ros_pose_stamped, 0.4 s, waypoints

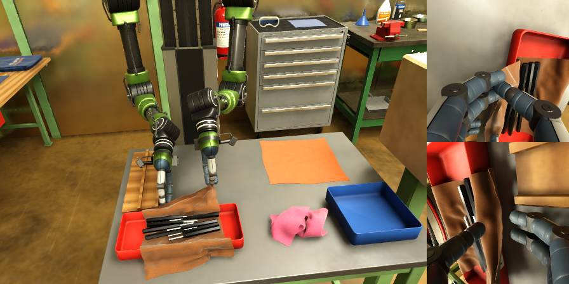R 643 -33 897, 63 3 -77, -77 -3 -63, 29, tips 0 -24 145, 12 22 147, -12 22 146. L 618 115 952, 24 4 -97, 95 19 24, 0, tips 0 3 144, 12 0 146, -12 -1 147. Base. Camera 1353 162 1560, -84 -4 -54, -3 100 -4
right_pose: {position: {x: 0.6426, y: -0.0332, z: 0.8974}, orientation: {x: -0.681, y: 0.651, z: -0.233, w: 0.243}}
right_gripper: {position: 0.0288}
right_thumb: {thumb_x: 0.0000, thumb_y: -0.0235, thumb_z: 0.1454}
right_index: {index_x: 0.0115, index_y: 0.0225, index_z: 0.1467}
right_middle: {middle_x: -0.0115, middle_y: 0.0223, middle_z: 0.1464}
left_pose: {position: {x: 0.6177, y: 0.1146, z: 0.9517}, orientation: {x: 0.631, y: 0.766, z: 0.093, w: 0.080}}
left_gripper: {position: 0.0000}
left_thumb: {thumb_x: 0.0000, thumb_y: 0.0028, thumb_z: 0.1445}
left_index: {index_x: 0.0115, index_y: 0.0003, index_z: 0.1462}
left_middle: {middle_x: -0.0115, middle_y: -0.0010, middle_z: 0.1471}
base: {forward: 0.0000, left: 0.0000, turn_left: 0.000}

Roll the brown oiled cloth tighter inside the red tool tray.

right_pose: {position: {x: 0.6453, y: -0.0320, z: 0.8888}, orientation: {x: -0.676, y: 0.647, z: -0.243, w: 0.254}}
right_gripper: {position: 0.0128}
right_thumb: {thumb_x: 0.0000, thumb_y: -0.0155, thumb_z: 0.1428}
right_index: {index_x: 0.0115, index_y: 0.0159, index_z: 0.1449}
right_middle: {middle_x: -0.0115, middle_y: 0.0161, middle_z: 0.1446}
left_pose: {position: {x: 0.6174, y: 0.1145, z: 0.9516}, orientation: {x: 0.631, y: 0.766, z: 0.093, w: 0.080}}
left_thumb: {thumb_x: 0.0000, thumb_y: -0.0178, thumb_z: 0.1322}
left_index: {index_x: 0.0115, index_y: 0.0165, index_z: 0.1369}
left_middle: {middle_x: -0.0115, middle_y: 0.0171, middle_z: 0.1369}
base: {forward: 0.0000, left: -0.0002, turn_left: 0.000}
